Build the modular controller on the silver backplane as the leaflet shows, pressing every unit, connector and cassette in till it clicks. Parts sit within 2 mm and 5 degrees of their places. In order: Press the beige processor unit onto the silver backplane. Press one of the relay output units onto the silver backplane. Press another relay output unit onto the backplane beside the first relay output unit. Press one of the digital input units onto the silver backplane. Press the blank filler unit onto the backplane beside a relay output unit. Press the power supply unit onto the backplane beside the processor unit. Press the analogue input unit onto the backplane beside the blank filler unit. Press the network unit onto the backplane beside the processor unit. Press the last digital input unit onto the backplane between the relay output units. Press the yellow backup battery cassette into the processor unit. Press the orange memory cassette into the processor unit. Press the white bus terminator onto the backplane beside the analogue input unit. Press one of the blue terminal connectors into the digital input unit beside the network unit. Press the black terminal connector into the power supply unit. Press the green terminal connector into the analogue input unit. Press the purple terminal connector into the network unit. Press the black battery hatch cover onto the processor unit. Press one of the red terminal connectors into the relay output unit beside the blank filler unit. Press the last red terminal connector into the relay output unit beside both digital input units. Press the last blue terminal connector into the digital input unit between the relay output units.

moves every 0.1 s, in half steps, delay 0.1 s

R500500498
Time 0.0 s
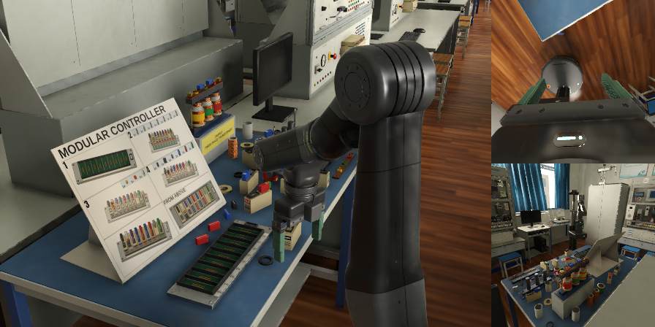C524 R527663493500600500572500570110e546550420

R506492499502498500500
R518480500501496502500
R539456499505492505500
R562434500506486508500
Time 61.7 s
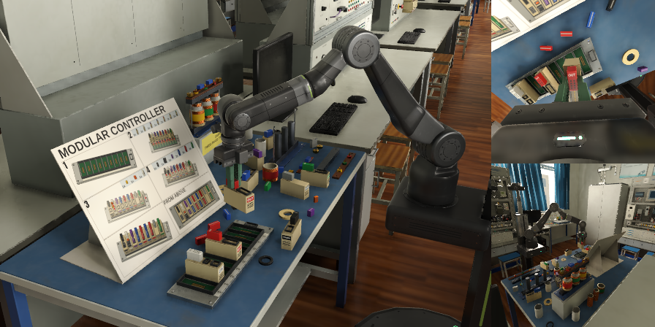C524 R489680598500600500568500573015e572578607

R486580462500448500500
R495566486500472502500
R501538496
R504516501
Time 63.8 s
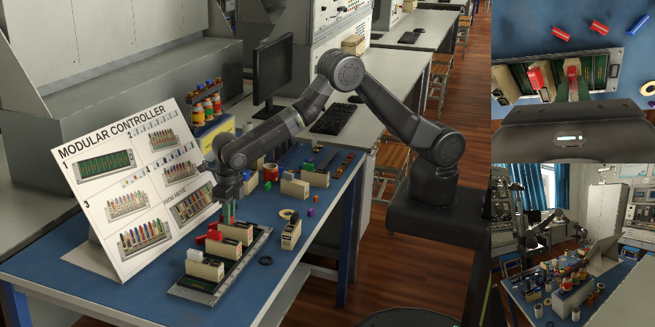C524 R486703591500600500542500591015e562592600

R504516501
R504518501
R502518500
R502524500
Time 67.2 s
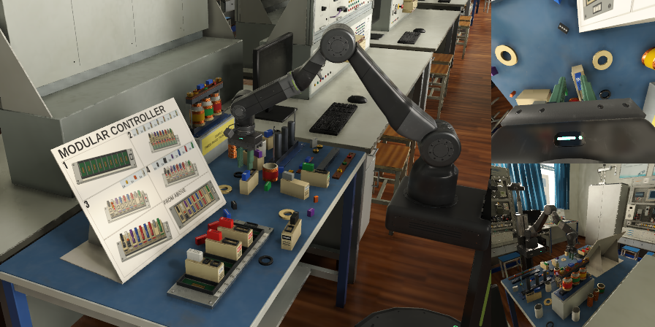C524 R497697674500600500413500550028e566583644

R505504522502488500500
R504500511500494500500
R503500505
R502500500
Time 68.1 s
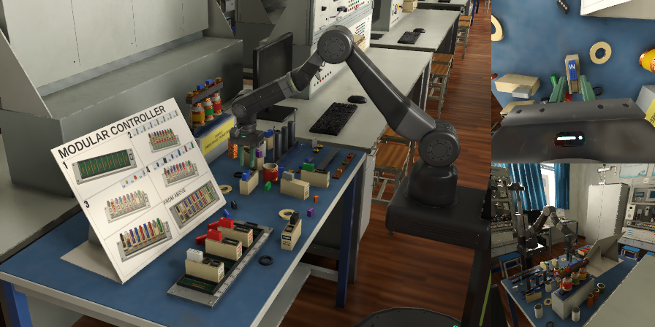C524 R498699681500600500408500539028e565585647

R500522498500498500500
R500526498
R502526499
R502526500
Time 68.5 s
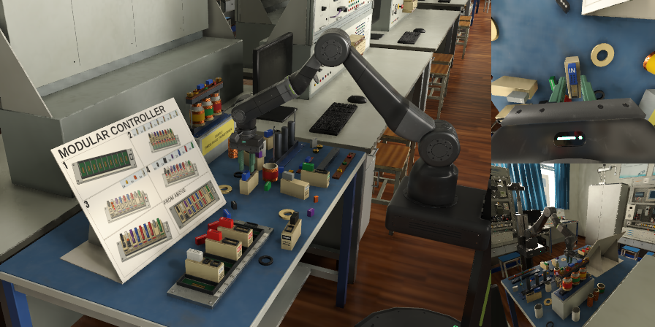C524 R498703680500600500407500538028e564587648

R502522500
R502520500
hold
R502504500
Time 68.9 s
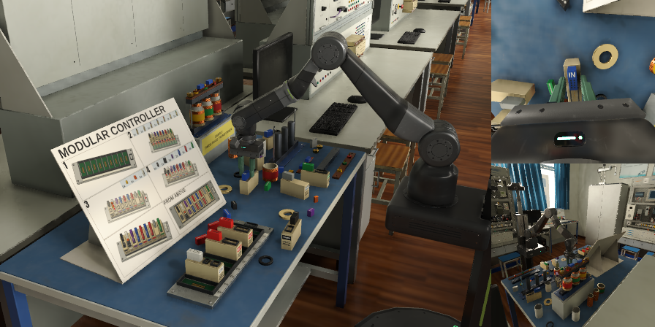C524 R498709680500600500407500538028e562590648

hold
R502498500500500500472
hold
hold
hold
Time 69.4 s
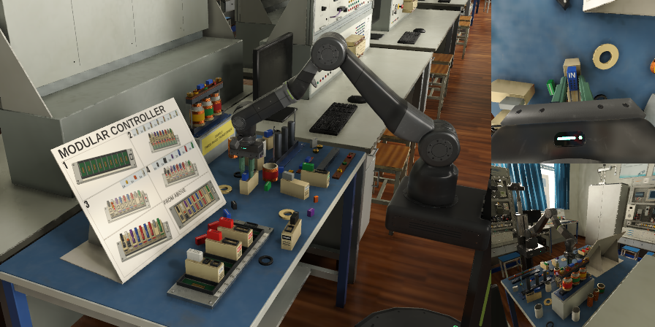C524 R498709680500600500407500538022e561590648

hold
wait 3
R500482498
R500458498
R502424500
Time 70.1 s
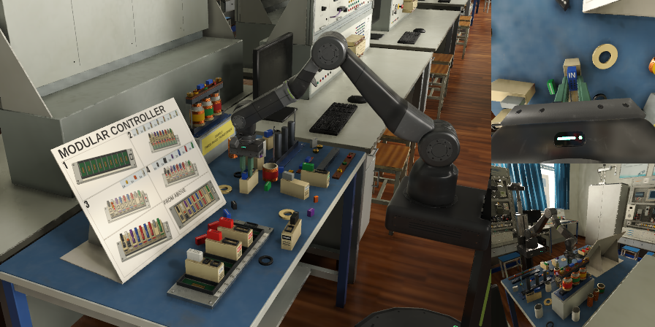C524 R498707680500600500407500538015e562589648

R502396499500502500500
R500380484500512500500
R494386464500524500500
R486420427500536500500
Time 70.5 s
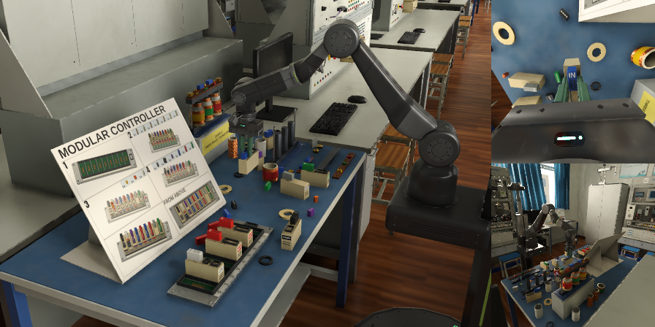C524 R498685678500600500410500544015e569580645

R480456395500544500500
R477484378500548500500
R476494373500550500500
R476500373500550500500
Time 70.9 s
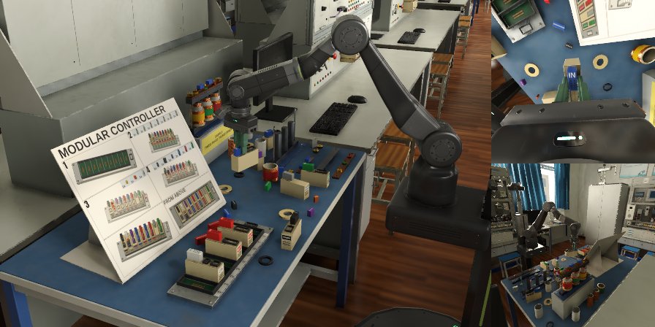C524 R493676656500600500429500570015e573575635

R476502373498548500500
R476502375498548501500
R476502375500550502500
R476504373500550500500
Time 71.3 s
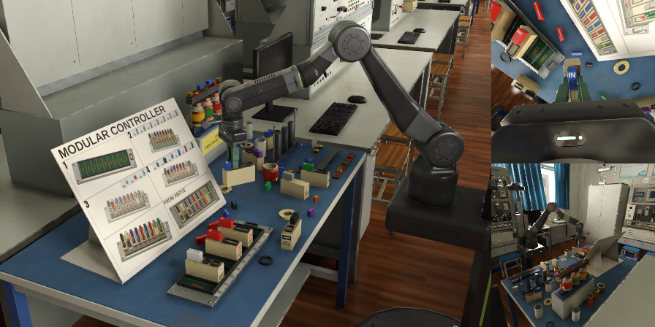C524 R487677628500600500459500591015e571577622

R476506373498548500500
R476508375498548501500
R476508375500550502500
R478510376500550500500
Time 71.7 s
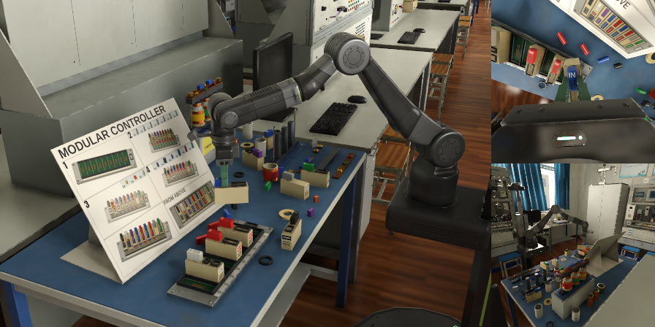C524 R481679601500600500494500600015e567583609

R477514378498548500500
R476514381498546501500
R480514393500542502500
R487510423500532500500
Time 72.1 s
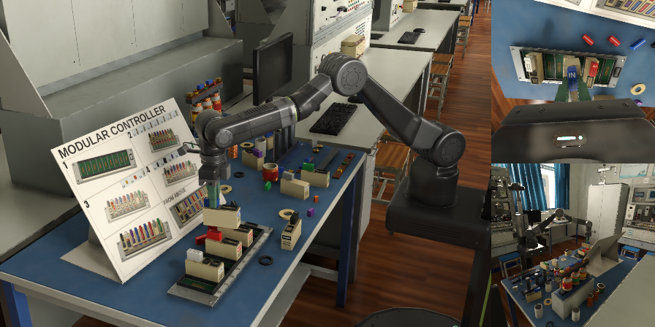C524 R476682575500600500529500596015e563593595

R492504455498520500500
R497500479498510501500
R500498490
hold
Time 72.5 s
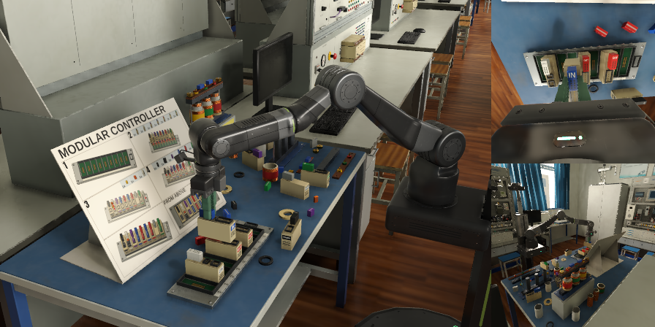C524 R474684566500600500541500591015e561600589

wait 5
R503496503
hold
R504496501500502500500
hold
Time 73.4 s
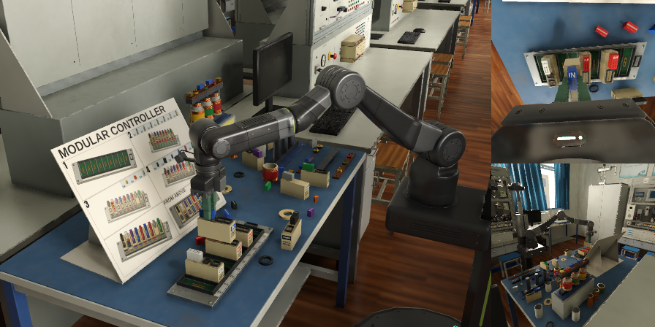C524 R474684565500600500541500591015e561600588

R502498500500500500500
hold
hold
hold
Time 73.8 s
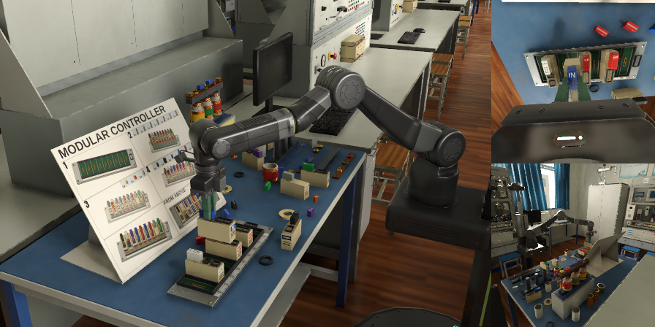C524 R474684565500600500542500591015e561600588

R504506501
R504516501
R504536501
R504550501
R503558503
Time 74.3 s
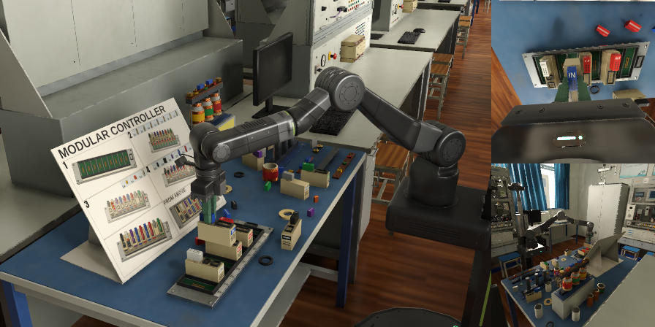C524 R474688565500600500542500591015e560602588

R501554502
R502544500
R502528500
R504516501
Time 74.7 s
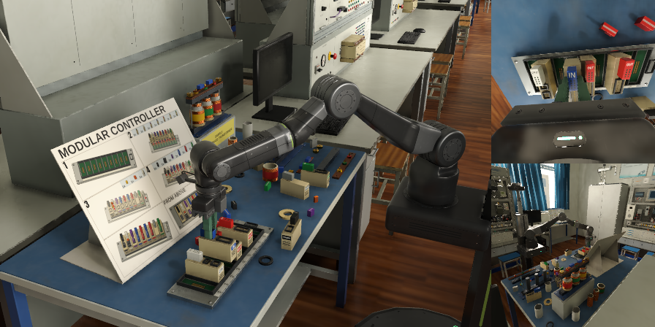C524 R474699566500600500542500591015e558606587

R504510501
R502510500
R502512500
R501516502
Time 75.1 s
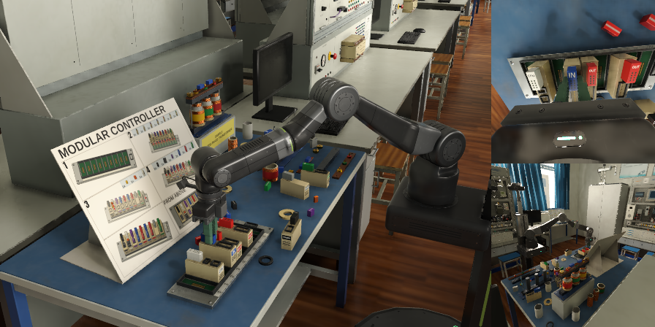C524 R474704565500600500542500591015e557608587

R501516502
R504518501
R504524501
hold
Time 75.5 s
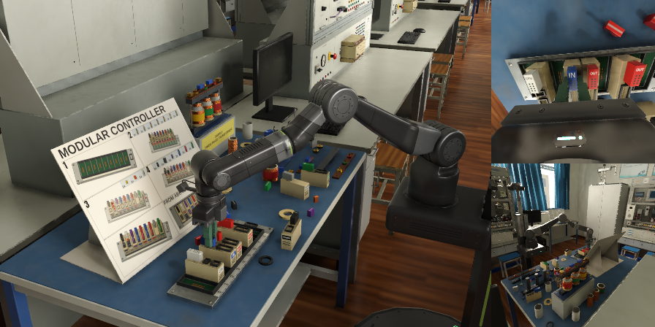C524 R474706566500600500542500591015e556609586

hold
R503512503
R503502503500500500510
R503500503500500500508
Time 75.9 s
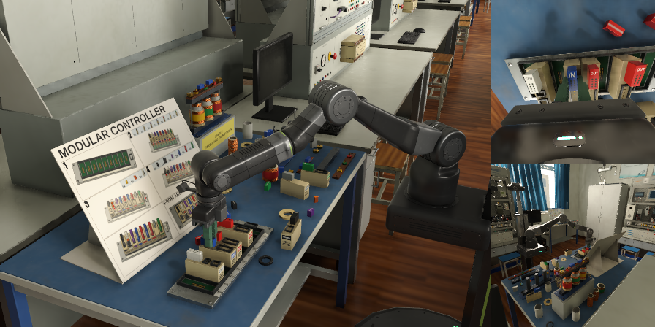C524 R474706565500600500542500591015e556610586

hold
hold
hold
R504496501
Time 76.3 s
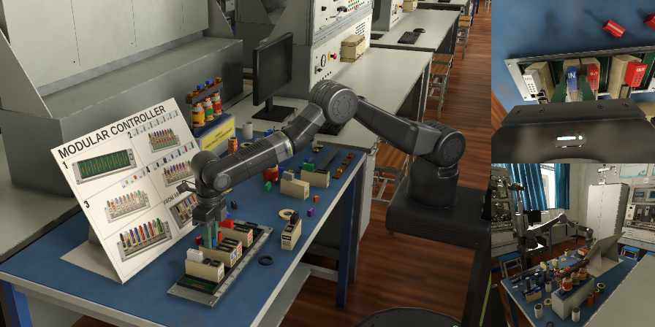C524 R474706566500600500542500591023e556609586

hold
hold
R502498500
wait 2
R502482500
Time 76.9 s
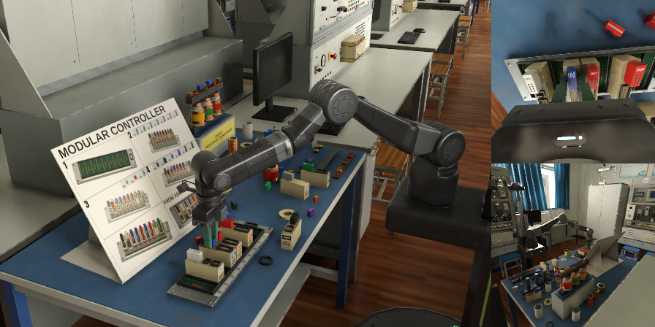C524 R474706566500600500542500591023e556609586

R505462503
R512434517
R524420538500502500500
R541436571500506500500
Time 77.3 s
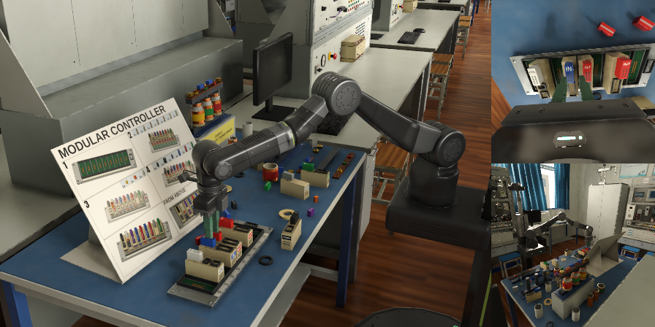C524 R475699567500600500542500591023e558604588

R554466595500506500503
R561486607500506500500
R563496607500506500500
R563500607500506500500
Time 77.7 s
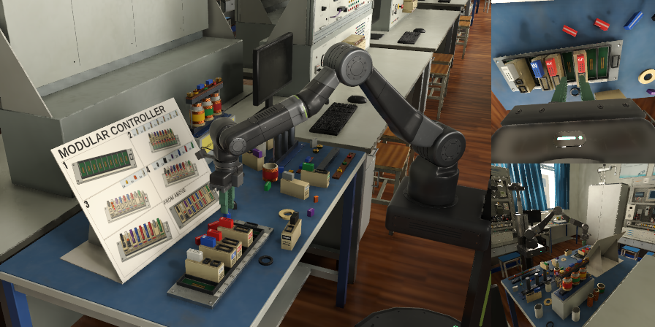C524 R487690588500600500546501589026e566588598

R563500609502506500500
R565500610502506499500
R565500608500504498500
R563502607500504500500
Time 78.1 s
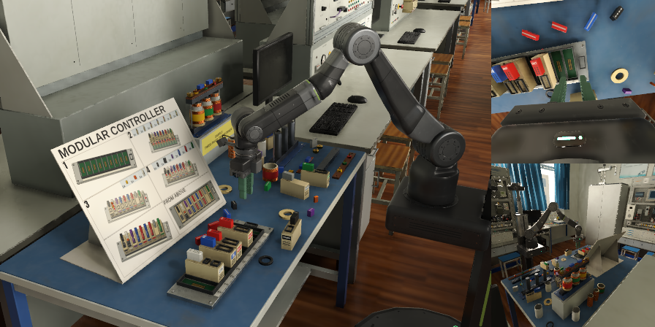C524 R500691611500600500550500587026e573577610

R563504609500506500500
R563508609502506499500
R563508609502506499503
R563510607500506500500
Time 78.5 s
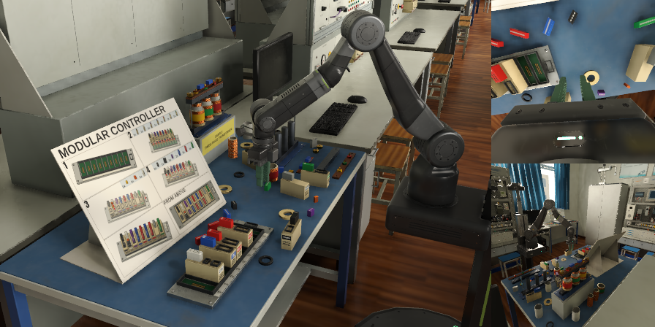C524 R513692634500600500553500585026e579570622

R563512607500506500500
R563514607502506500500
R561514607502506500500
R558514602500506500500
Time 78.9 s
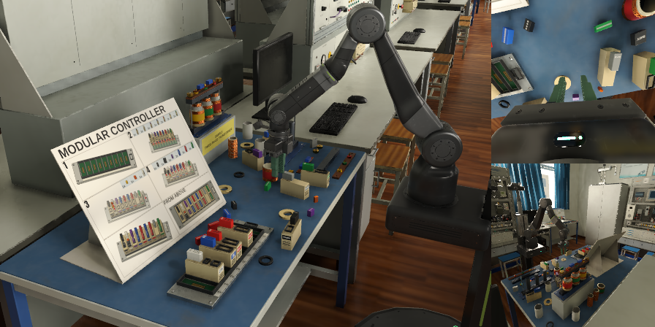C524 R526695657499600500557500582029e583567633

R554514593
R540512565502504499500
R524506538
R510502517
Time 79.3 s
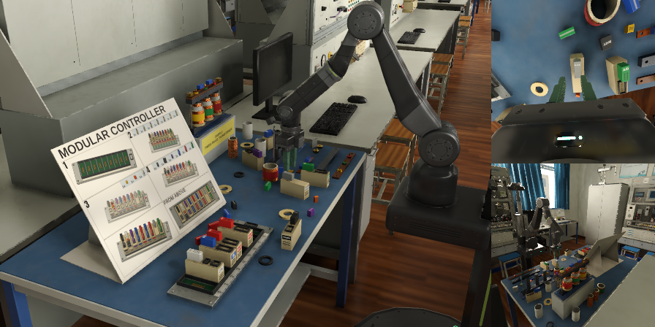C524 R536698674500600500559500580029e585567643

R506502508
R503500503
hold
hold
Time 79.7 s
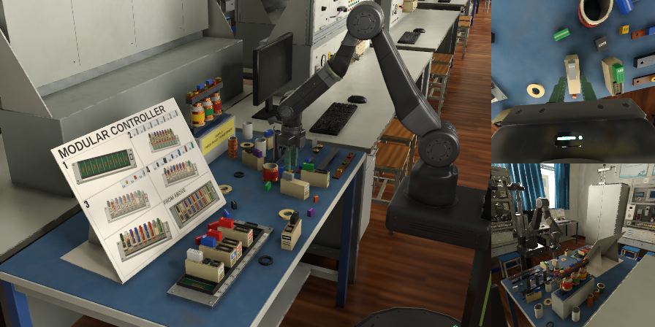C524 R537698676500600500559500580029e585567645

hold
hold
hold
R500500498
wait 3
R502506499
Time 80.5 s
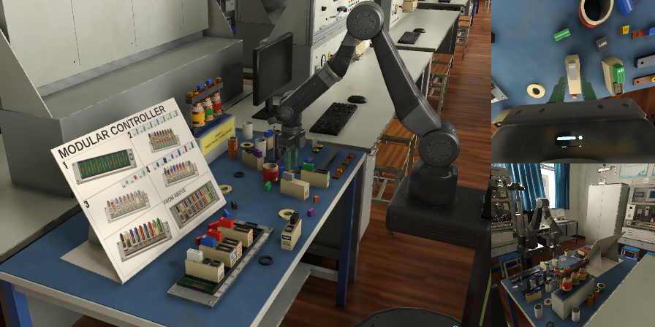C524 R537699676500600500559500580029e585567645

R502516499
R500524498
R500526500
R502526500
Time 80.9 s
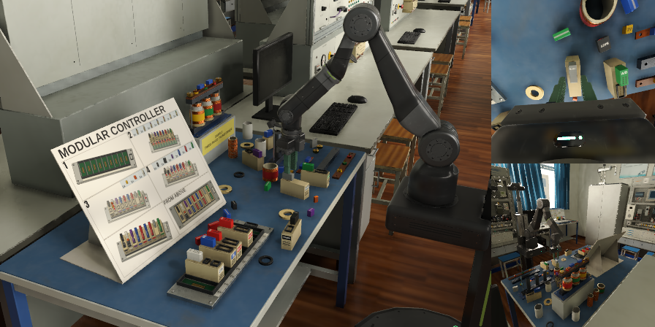C524 R536702676500600500559500580029e583569645

R502524499
R502524499
R502520500
R502512500
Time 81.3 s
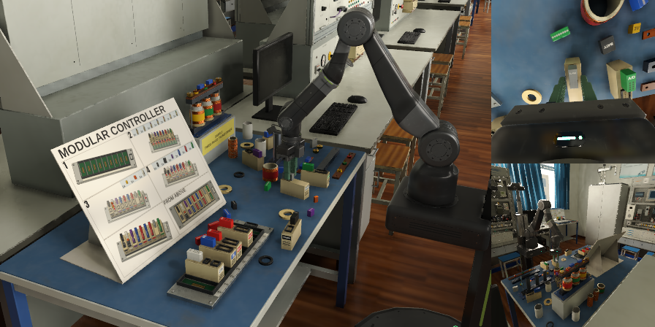C524 R537708676500600500559500580029e579572646

hold
hold
R502498500500502500471
hold
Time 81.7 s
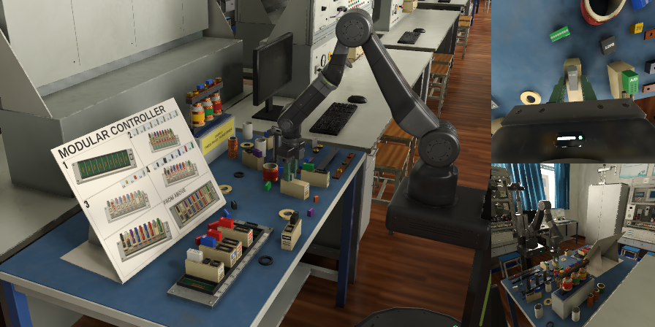C524 R537709676500600500560500580029e578573647

hold
hold
hold
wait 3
R500480498
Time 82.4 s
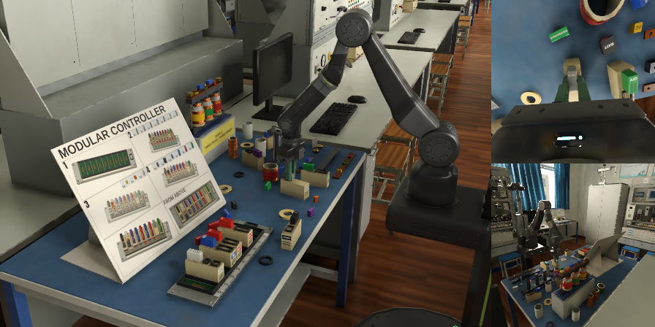C524 R537709676500600500560500580015e578573647

R500458498
R502424499
R500398498
R493382486500496500500
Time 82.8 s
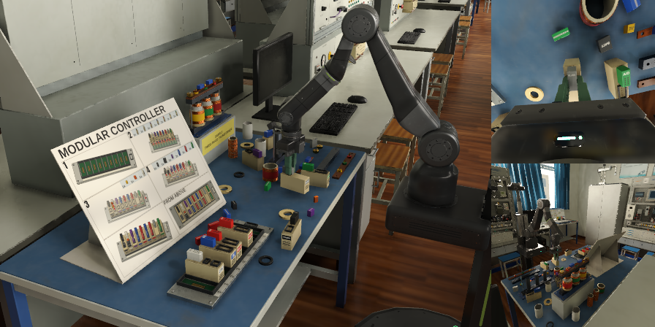C524 R536701676500600500560500580015e584568645

R483388467500494500500
R462420436500494500500
R444458407498492500500
R435486392498492500500
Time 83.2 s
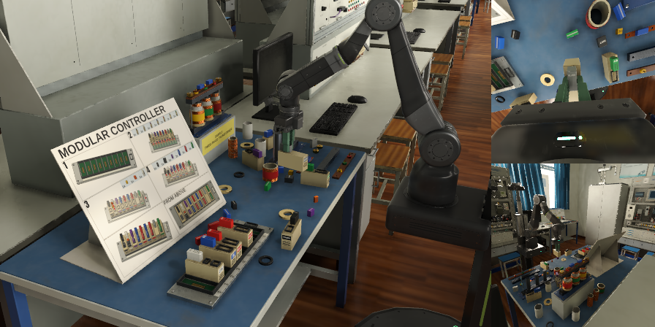C524 R534680671500600501558500581015e596560638

R434498388500492500500
R434504388500492502500
R434506388498492501500
R433508390498492501500
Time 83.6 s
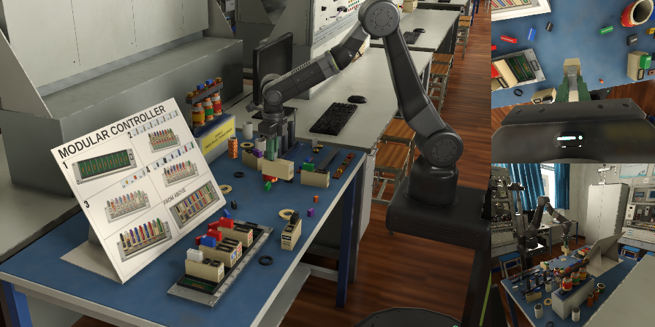C524 R517677645500600501552499585015e590563628

R433510390500492500500
R433514390500492500500
R437516391498490501500
R440518396498492501500
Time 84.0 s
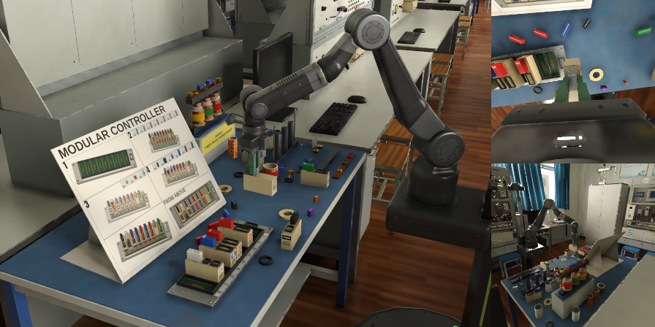C524 R503679621501600501547499588015e580570617

R444518407500492502500
R460514433
R477508460
R490502481498498501500
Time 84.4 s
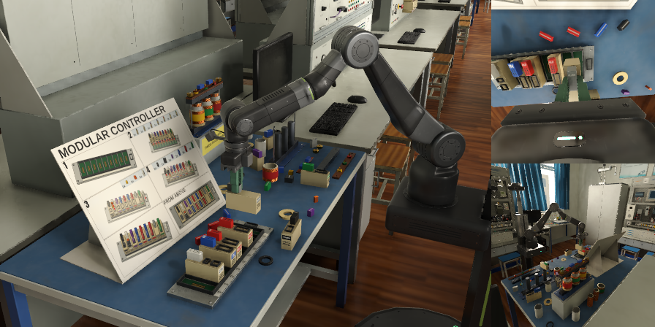C524 R492683603500600501542499591015e572579607

R496500493
R500498498
hold
hold
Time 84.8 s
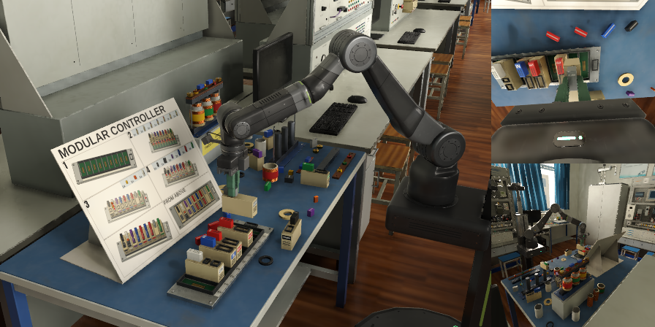C524 R489684599500600500541500591015e570580606

hold
hold
hold
R503496503
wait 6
R502506500
R502518500
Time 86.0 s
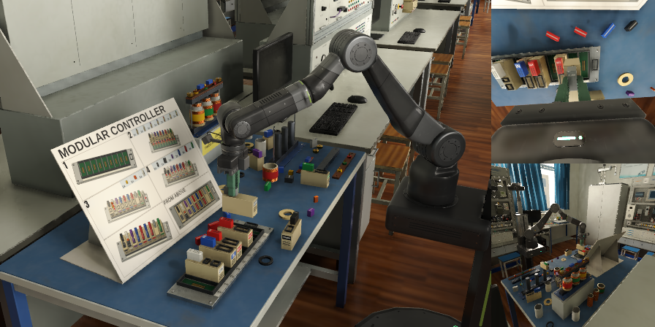C524 R489684599500600500542500591015e570580606

R504536501
R504552501
R504560501
R502556500
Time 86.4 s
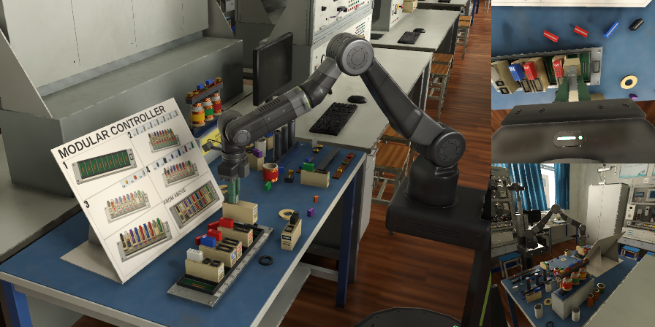C524 R489690599500600500542500591015e568583605

R502542500
R502528500
R504518501
R503512503
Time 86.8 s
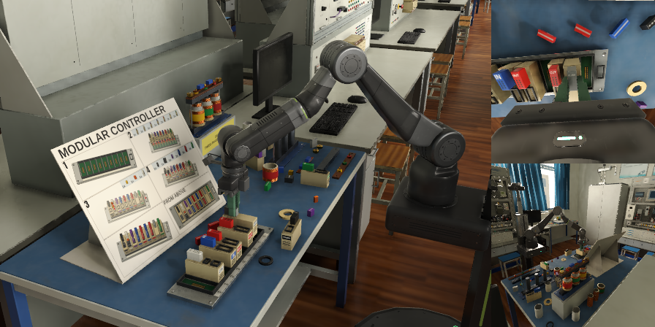C524 R489701599500600500542500591015e564588604

R501510502
R502512500
R502518500
R502522500500500500500
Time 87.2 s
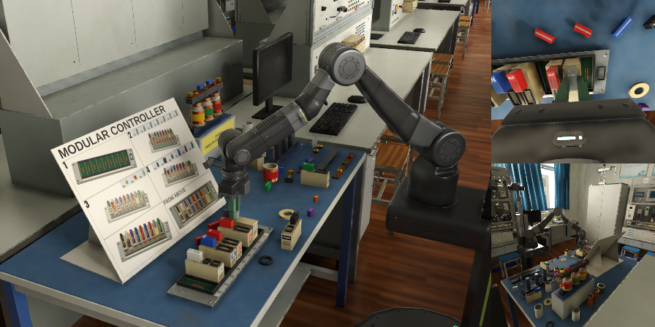C524 R489704599500600500542500591015e563589604

R502518500
R501522502
hold
R501524502
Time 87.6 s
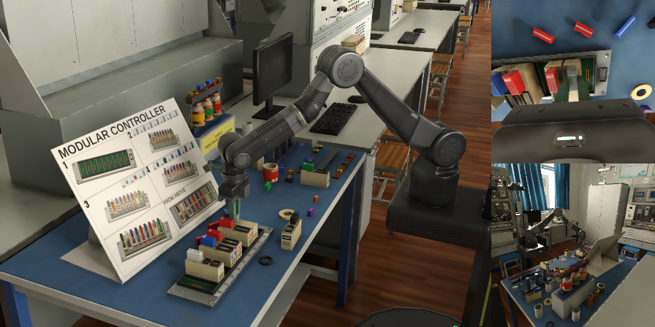C524 R489706599500600500541500591015e562590604

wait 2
R501512502
R501502502500500500510
R501500502500500500508
hold
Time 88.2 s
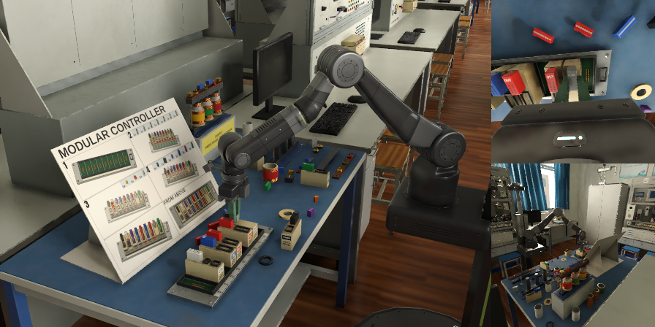C524 R489706599500600500541500591015e562590604

hold
hold
hold
hold
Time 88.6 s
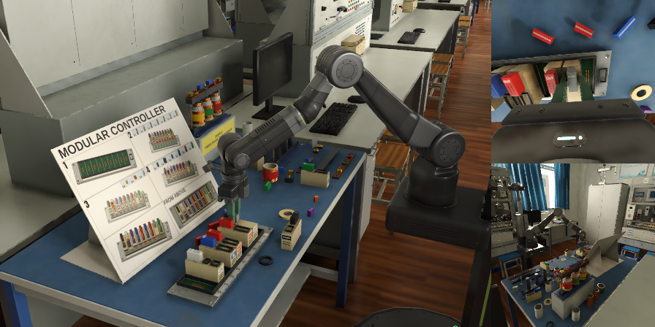C524 R489707599500600500541500591023e562590604

hold
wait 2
R502482500
R504466501500504500500
R514442501503524505500
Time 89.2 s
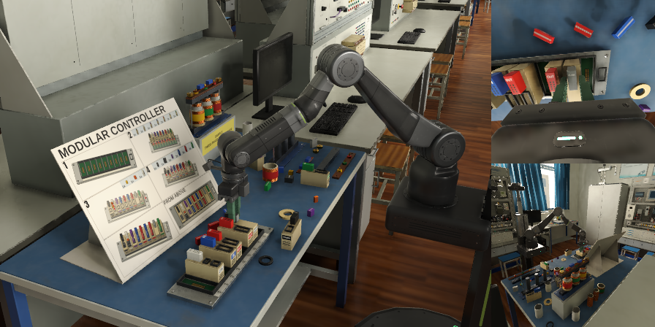C524 R489704599500600500542500591023e563590604

R528430503504546507503
R555436503506564510500
R579458504508578508504
R593480505511584507500
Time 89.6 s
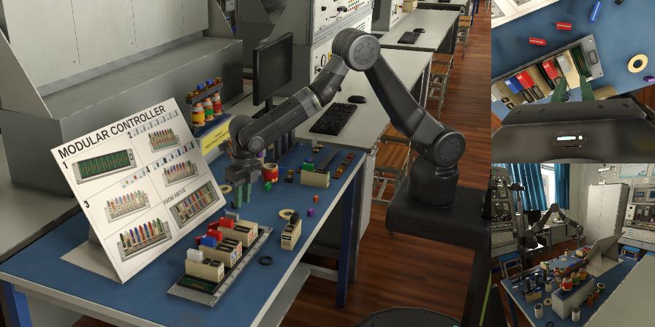C524 R497692600496600504572500569027e572579604

R597498506513584507500
R599512507513584505500
R599520507514584503503
R593526505512580501500
